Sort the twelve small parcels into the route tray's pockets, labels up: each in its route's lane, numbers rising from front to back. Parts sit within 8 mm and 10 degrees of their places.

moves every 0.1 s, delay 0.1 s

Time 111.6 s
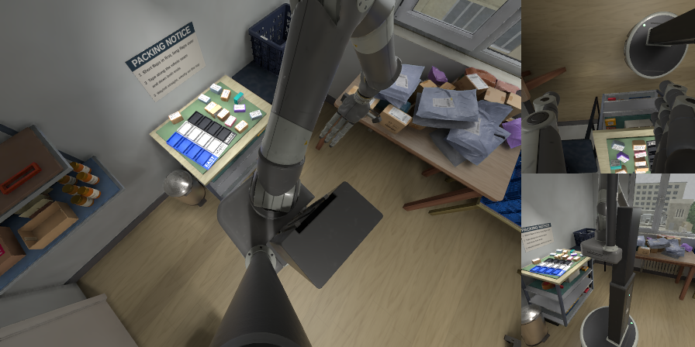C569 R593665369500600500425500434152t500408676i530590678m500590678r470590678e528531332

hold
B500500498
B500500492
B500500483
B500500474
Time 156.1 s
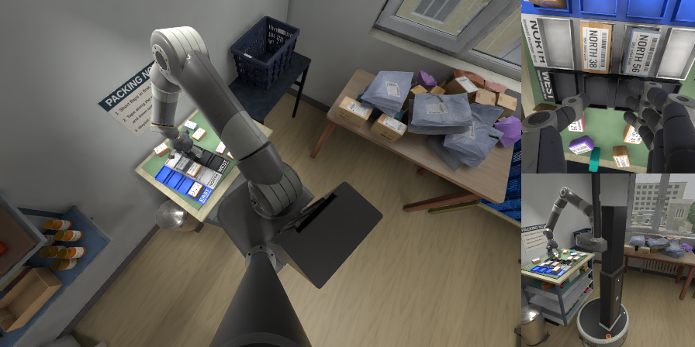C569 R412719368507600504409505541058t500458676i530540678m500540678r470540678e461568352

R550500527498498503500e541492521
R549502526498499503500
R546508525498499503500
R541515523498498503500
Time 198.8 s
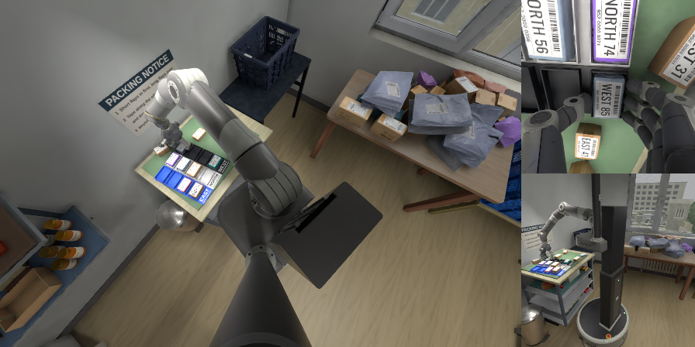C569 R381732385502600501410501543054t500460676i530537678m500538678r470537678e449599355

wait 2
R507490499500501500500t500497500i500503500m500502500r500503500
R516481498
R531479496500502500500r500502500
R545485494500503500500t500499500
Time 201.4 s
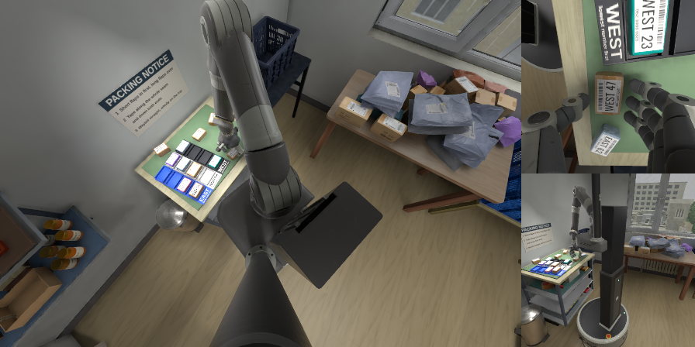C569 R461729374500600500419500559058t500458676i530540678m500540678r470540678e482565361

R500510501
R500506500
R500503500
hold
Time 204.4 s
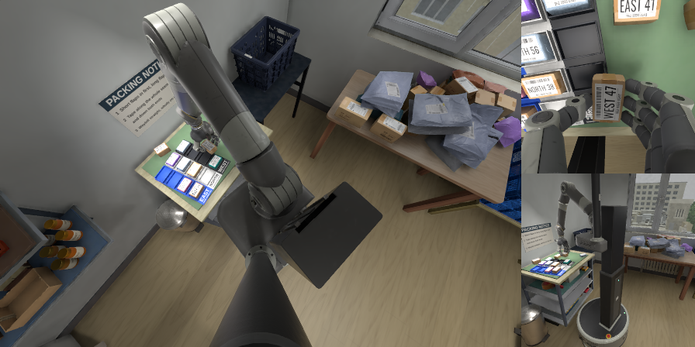C569 R426715376500600500567500574046t500464676i530534678m500533678r470533678e459559343

R473500501501536500500
R473501501501537500500
R473502501501537501500
R474503501500536501500
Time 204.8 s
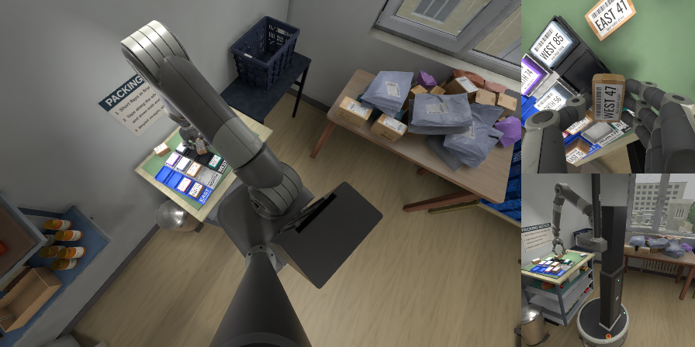C569 R414716376500600500596500526046t500464676i530534678m500533678r470533678e448563335

R475506501500535500500
R476508501500532500500e480518488
R481511500500525500500e485517493
R488512501501518500500
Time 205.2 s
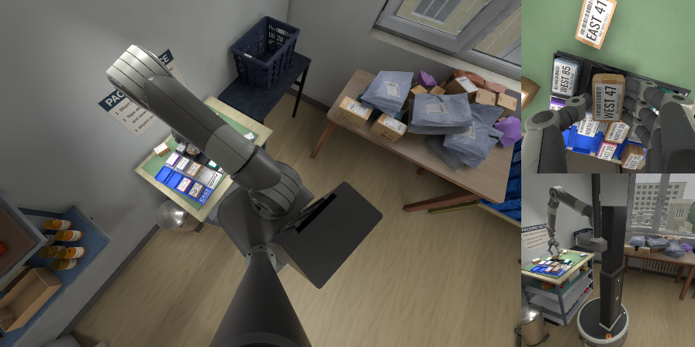C569 R403719376500600500596500473046t500464676i530534678m500533678r470533678e439571329

R495508500501509500500
R498502500
R500500500500500501500
hold
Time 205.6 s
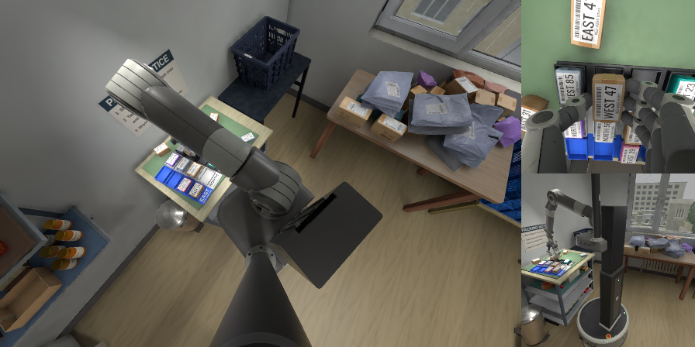C569 R399722376500600500590500457046t500464676i530534678m500533678r470533678e435575327

hold
R500507500499501500500
R501515501499501499500
R501518501
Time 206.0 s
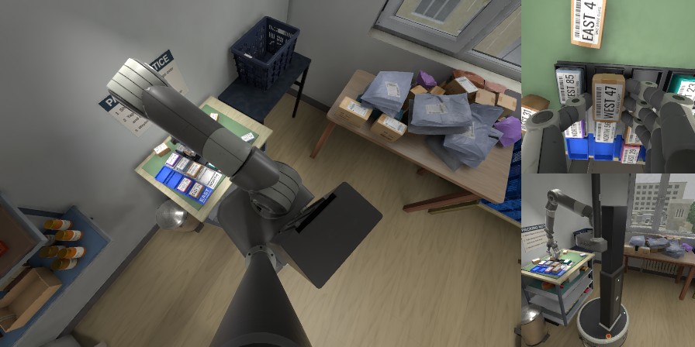C569 R399723376500600500590500457046t500464676i530534678m500533678r470533678e435576328

R500516500
R500512500
R500509500
hold
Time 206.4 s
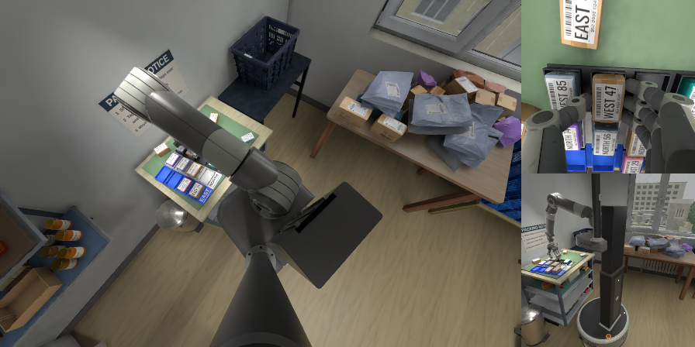C569 R399731377501600499590499456046t500464676i530534678m500533678r470533678e433583330

hold
hold
hold
Rt500505499i500498500m500497500r500497500
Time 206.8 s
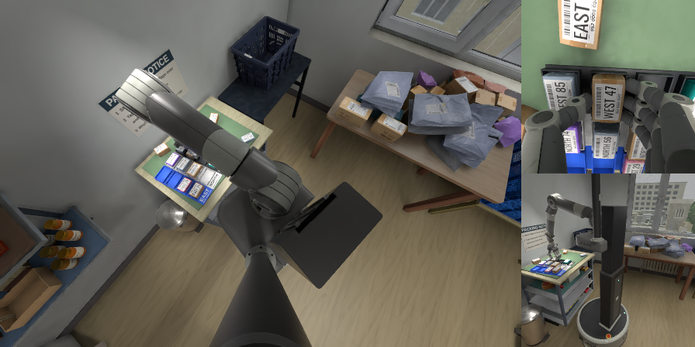C569 R399732376501600499590499456046t500464676i530534678m500533678r470533678e433583330

R500500500t500502500i500499500m500499500r500499500
Rt500499500i500501500m500501500r500501500
Rt500498500i500502500m500502500r500502500
Rt500497500i500503500m500503500r500503500
Rr500503500
Rm500503500
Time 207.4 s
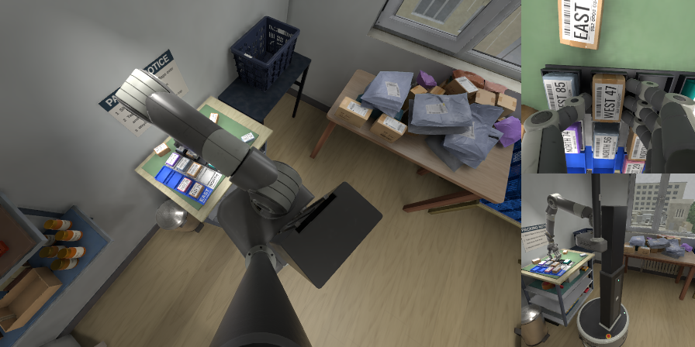C569 R399732376501600499590499457051t500461676i530536678m500536679r470536678e433583330

Ri500501500
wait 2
R504489501500497500500t500497500i500503500m500502500r500503500
R509478502500493500500
R519473506500483501500t500498500
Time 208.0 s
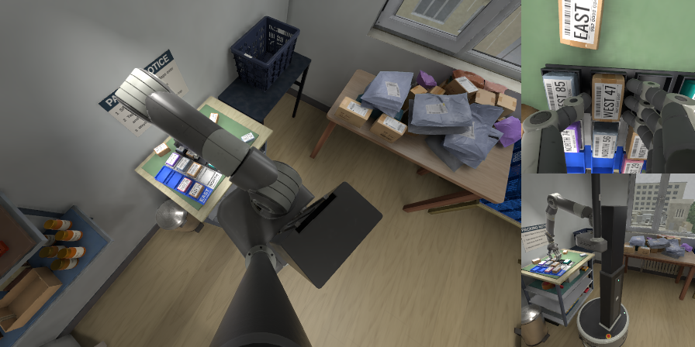C569 R401729377501600499591499460056t500459676i530539678m500539678r470539678e436578330

R531476509499473500500
R538483512499468500500
R539489512500466500500
R540494512500465500500e534485526
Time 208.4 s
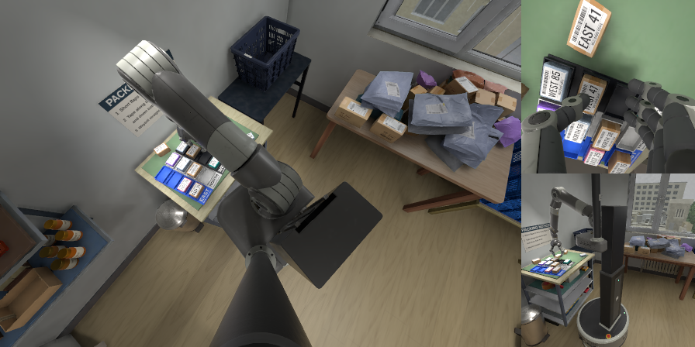C569 R412720380500600499600500493058t500458676i530540678m500540678r470540678e444569335

R540497512500464500500
R541499512499465500500
R540500512499465500500
R540500511500464500500
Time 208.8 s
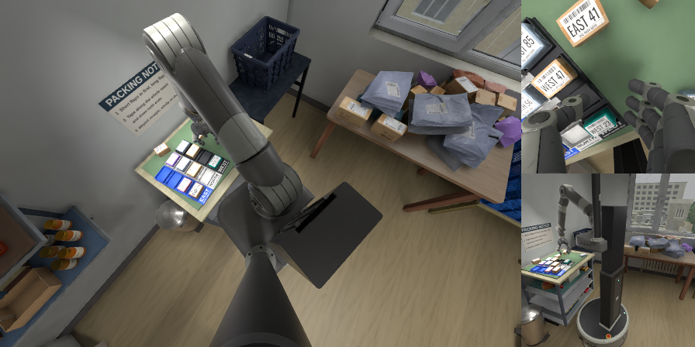C569 R430718386500600500589500546058t500458676i530540678m500540678r470540678e459563346

R540500512500464500500
R540500512500465500500
R540500512500465500500
R541500512500465500500
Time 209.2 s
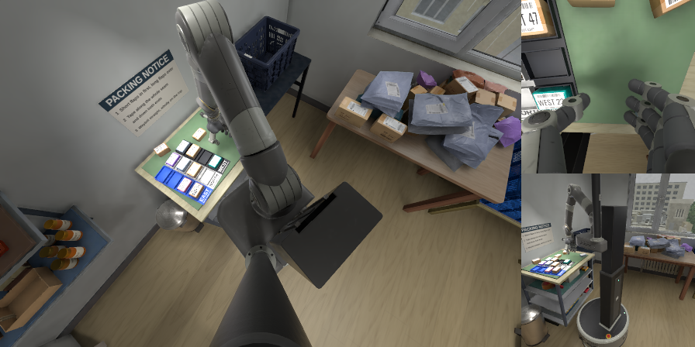C569 R447718391500600500551500586058t500458676i530540678m500540678r470540678e474561355

R541501512500465500500
R540503512500465500500
R539506511500465500500e541506514
R538510511500466500500
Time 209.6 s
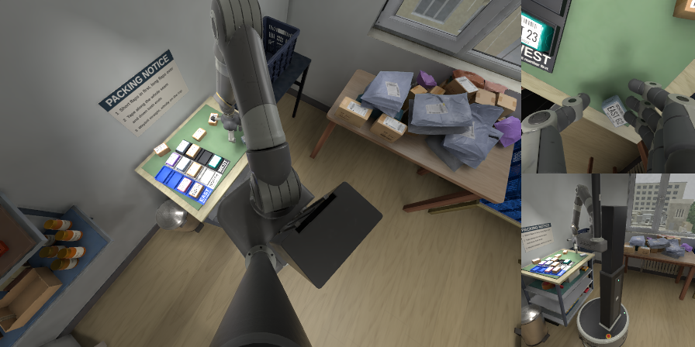C569 R467719397500600500492500600058t500458676i530540678m500540678r470540678e496562363

R536514510500469500500
R525517507500479500500
R514519504500488499500
R505512502500495499500
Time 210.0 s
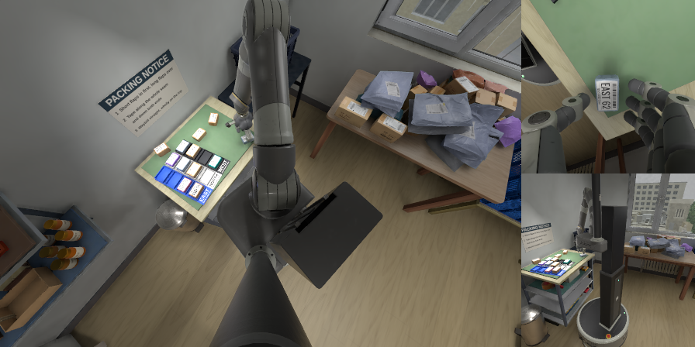C569 R480726401499600500454500589058t500458676i530540678m500540678r470540678e506568368

hold
R501499500500500500500
hold
R500500500
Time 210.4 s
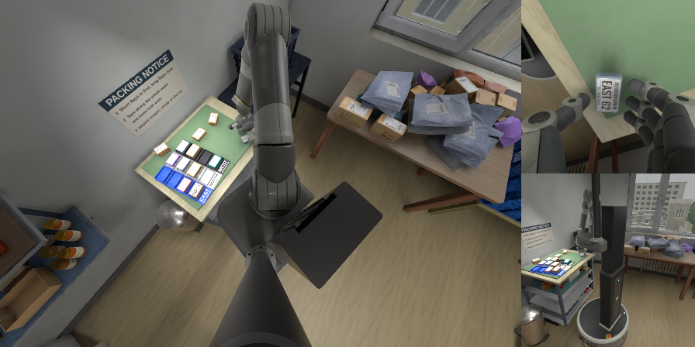C569 R481728401500600500451500587058t500458676i530540678m500540678r470540678e506569369

R499501500
R500506500
R500511500501500500500
R500513500
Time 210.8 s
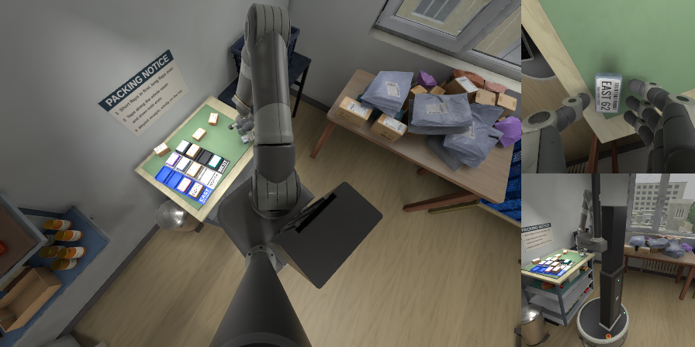C569 R481729402500600500451500587058t500458676i530540678m500540678r470540678e506570369

R499512500
R500510500
R500507500
R500503500
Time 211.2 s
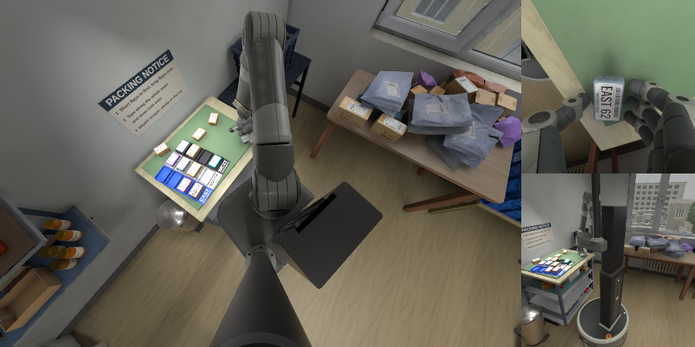C569 R481734401500600500451500587058t500458676i530540678m500540678r470540678e504574371

hold
hold
Rt500504500i500496500m500495500r500496500
Rt500505500i500495500m500494500r500495500
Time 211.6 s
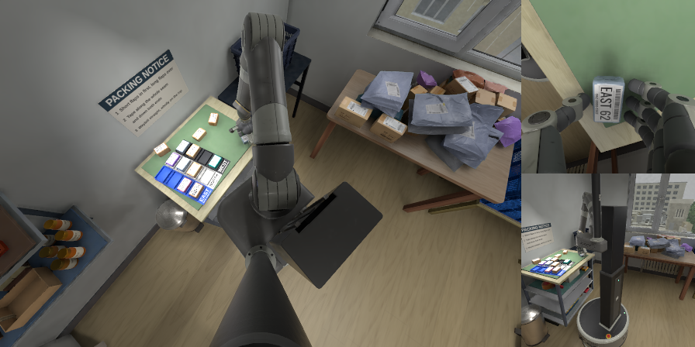C569 R481735402500600501451499587058t500458676i530540678m500540678r470540678e503574371

Rt500505500r500495500
Rt500505500i500495500m500494500r500495500
Rt500505500i500495500m500494500r500495500
Rt500501500i500495500m500499500r500495500
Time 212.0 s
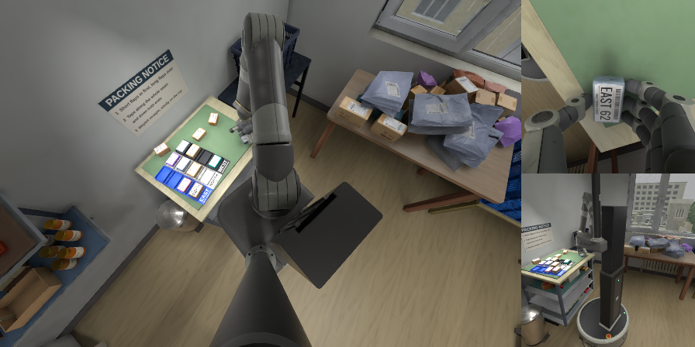C569 R481735402500600501451499587047t500463676i530534678m500533679r470534678e503574371

Rt500501499i500501500m500498499r500499499
Rt500505499i500500499m500497499r500499500
R499498500t500507499i500499500
R497488499i500498500r500498500
R492476496500499500500m500496499r500497499
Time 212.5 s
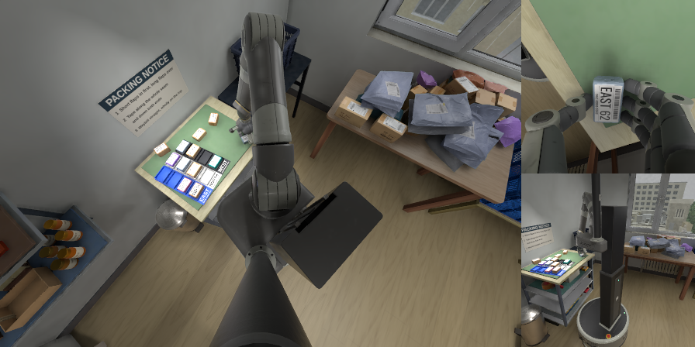C569 R481734401500600500451500587044t500465676i530533678m500532678r470533678e504572370

R480470490500497500500i500497500
R468471484500495500500r500497499
R457480479500494500500
R453488477499493499500e471491489
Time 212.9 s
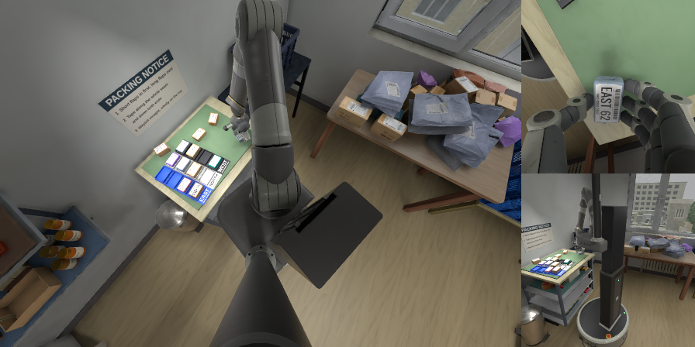C569 R473723397500600501447499585043t500465676i530532678m500532678r470532678e500564365

R451495476499493499500e469497491
R451498476500493500500
R451500475500493500500
R450500475500493500500
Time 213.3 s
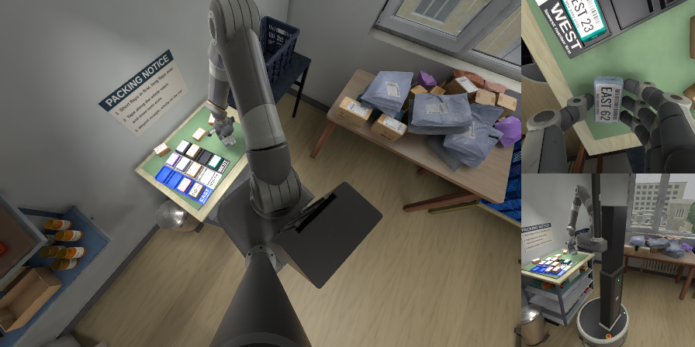C569 R452720387500600500439500579043t500466676i530532678m500532678r470532678e486562360

R450500475500493501500
R451499476500493501500
R452500476500493500500
R451500476500493500500
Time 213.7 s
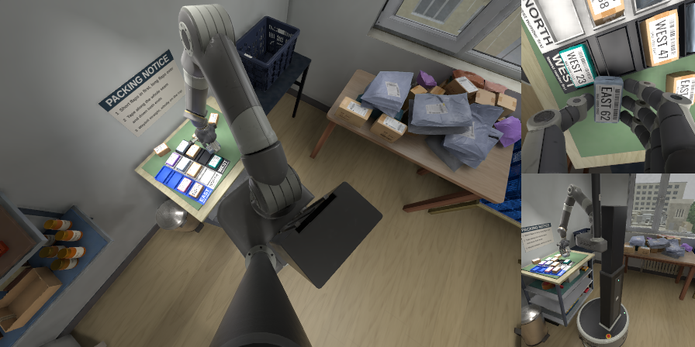C569 R430720375500600501431500572042t500466676i530532678m500532678r470532678e471563355

R451500475500493501500e475510490
R451499476500493501500
R451500476500493500500t500505499i500497499m500496500r500497500
R450500476500493500500
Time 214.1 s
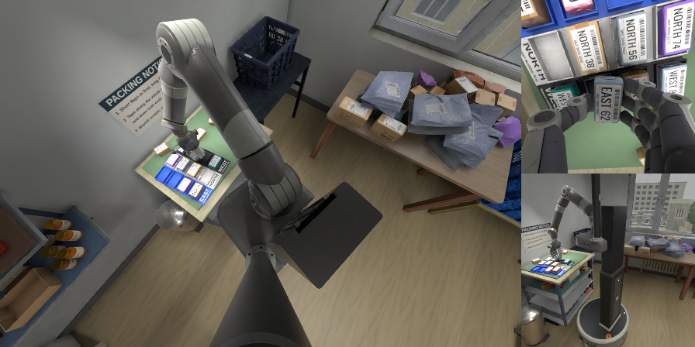C569 R405720363500600500422500563042t500466676i530532678m500531678r470532678e456569348

R451500475500493501500
R451499476500493501500
R451500476500493501500
R451501476500494501500
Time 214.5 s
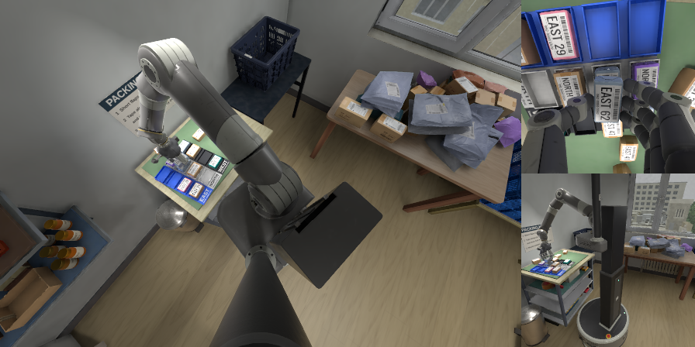C569 R383720352500600500416500554042t500466676i530531678m500531679r470531678e444576341

R453503476500494500500e477523485
R456504478500494500500e478526486
R466507483500495501500
R477509489501496501500
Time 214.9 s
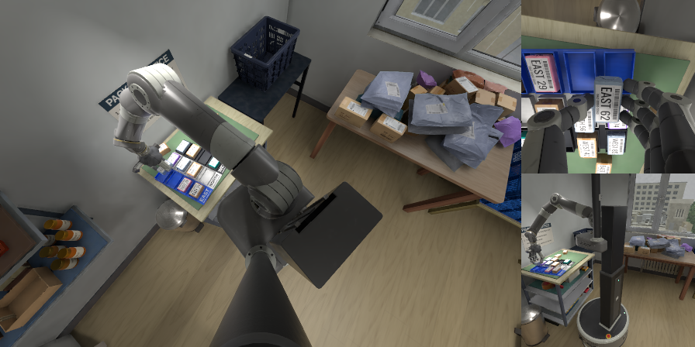C569 R365721343500600500412500547042t500466676i530531678m500531679r470531678e437584336

R489507494
hold
hold
hold
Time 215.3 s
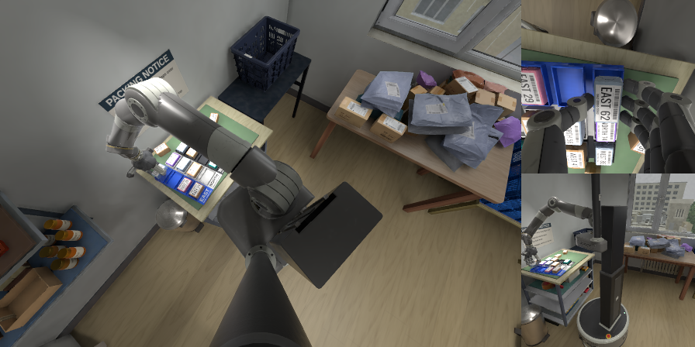C569 R359724340500600501410500544042t500466676i530531678m500531679r470531678e433589333

hold
R500507500
R500514499
R500516499
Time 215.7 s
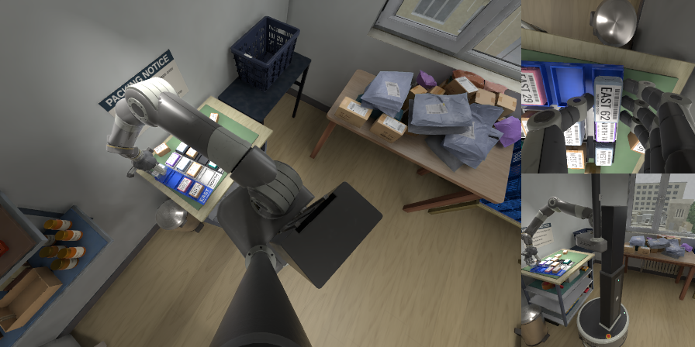C569 R359725340499600501410499544041t500466676i530531678m500531679r470531678e433590333

R500515500500499501500
R500512500
R501508501
hold
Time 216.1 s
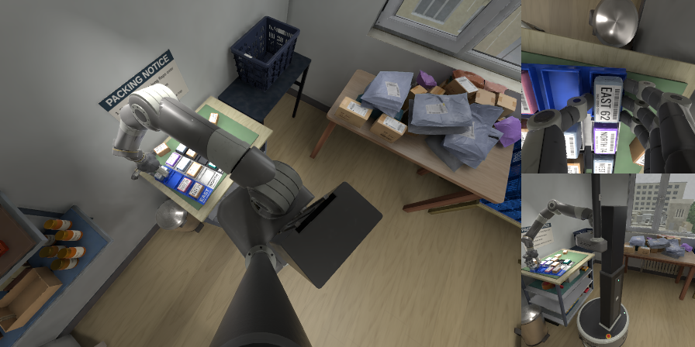C569 R359732340499600500410499544041t500466676i530531678m500531679r470531678e432595333

R500501500
hold
hold
Rt500504499m500498499r500499499
Rt500501500i500499500m500499500r500499500
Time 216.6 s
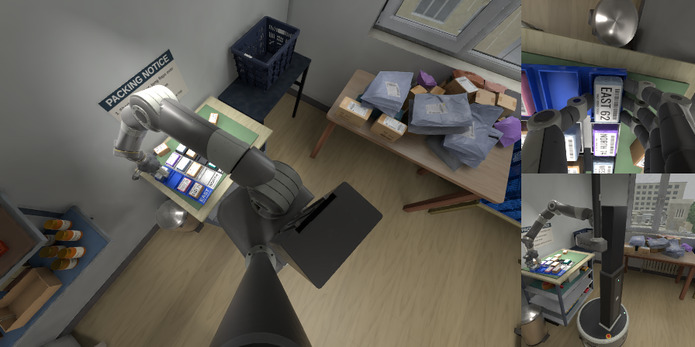C569 R359733340499600501410498544041t500466676i530531678m500531678r470531678e431595333

Rt500499500i500501500m500501500r500501500
Rt500498500i500502500m500502500r500502500
Rt500496500i500504500m500504500r500504500
Rt500495500i500505500m500505500r500505500
Rt500494500m500506500
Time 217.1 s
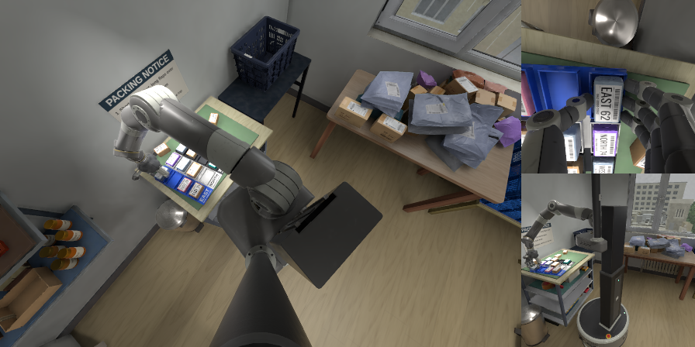C569 R359733340499600501410499544045t500464676i530533678m500533678r470533678e431596333

Rt500494500m500504500r500503500
Rm500502500
Rt500498500i500501500
Rt500501500
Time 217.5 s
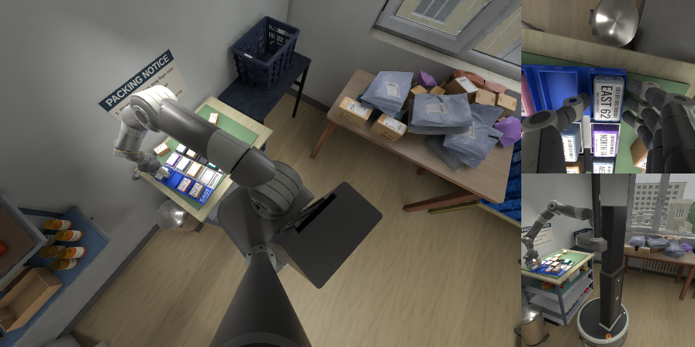C569 R359733340499600500410499544056t500459676i530537678m500538678r470537678e431596333

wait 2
R500487504500502500500t500499500i500503500m500502500r500502500
R499476510500503501500
R496473525501507502500r500502500
R495478539502512503500t500499500
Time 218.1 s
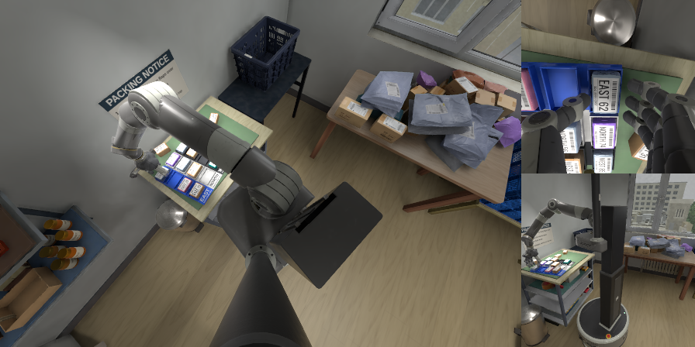C569 R358726343497600501412497547057t500459676i530539678m500539678r470539678e434590334

R493486549502514505500
R491494552502515506500
R492500553503516506500
R493504549503514506500e505519515
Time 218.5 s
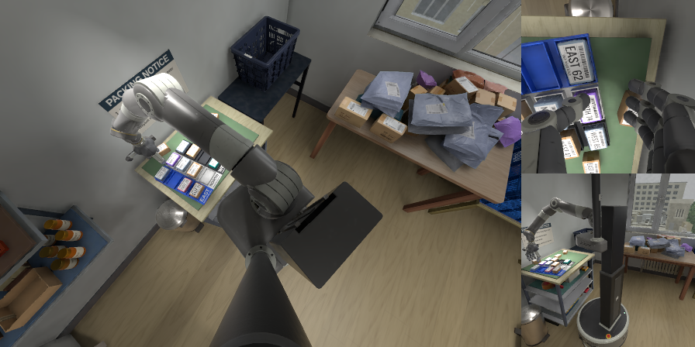C569 R354721365491599505425490565058t500458676i530540678m500540678r470540678e436593340

R494509538502511505500e505520512
R497511525501508504500
R498508512
hold
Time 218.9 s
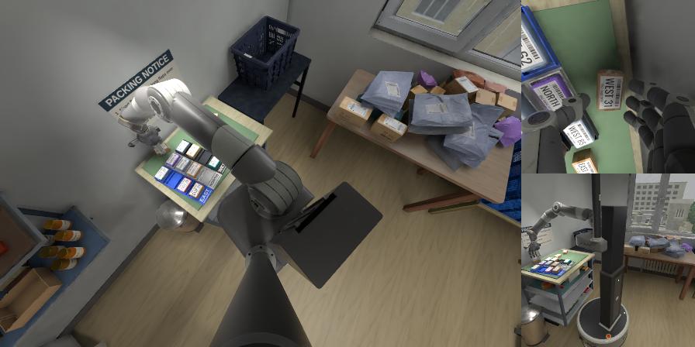C569 R352724378486599509436484575058t500458676i530540678m500540678r470540678e438600343

hold
hold
R500506500501500501500
R500512500
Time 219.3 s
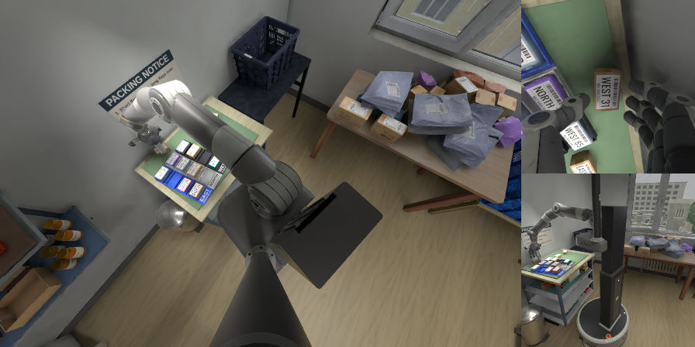C569 R352725380486599509436483575058t500458676i530540678m500540678r470540678e438600343

R501515499501500501500
R500513500
R500510500
R500507501
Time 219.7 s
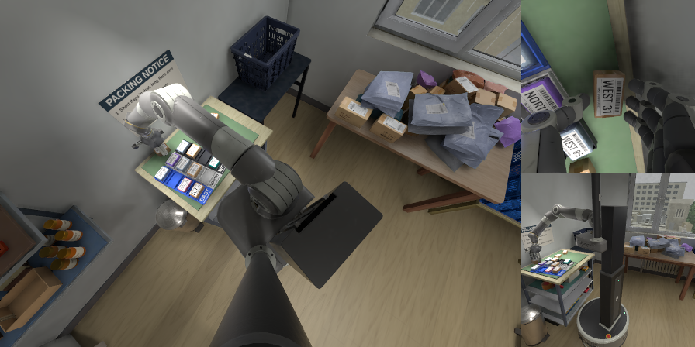C569 R352730379484598511436482575058t500458676i530540678m500540678r470540678e437604343

R500503501
hold
hold
Rt500505500i500495500m500495500r500495500
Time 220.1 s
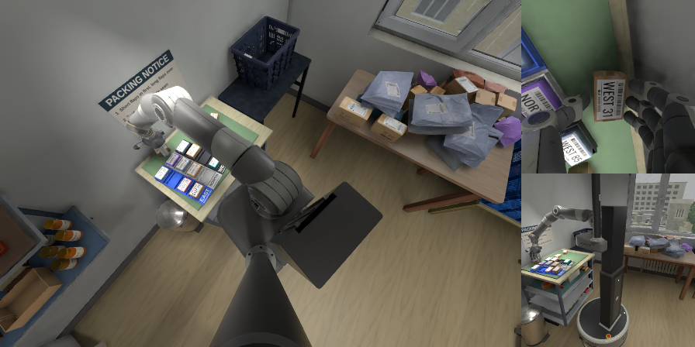C569 R352732380484598511436481575058t500458676i530540678m500540678r470540678e437605343

hold
Rt500505500m500494500r500495500
Rt500505500i500495500m500494500r500495500
Rt500505500i500495500m500494500r500495500
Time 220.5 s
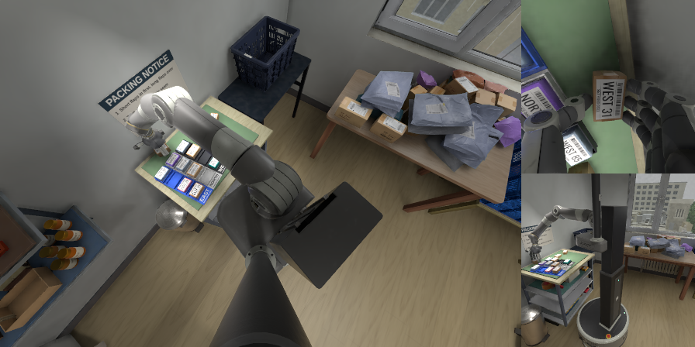C569 R352732380484598511436481575049t500463676i530536678m500535678r470535678e437605343

Rt500499500i500495500m500500499r500499500
Rt500503499i500500499m500498499r500499500
Rt500507498i500499499m500497499r500498499
Rt500508498
Ri500498500r500497499
R502494499500499500500m500496499
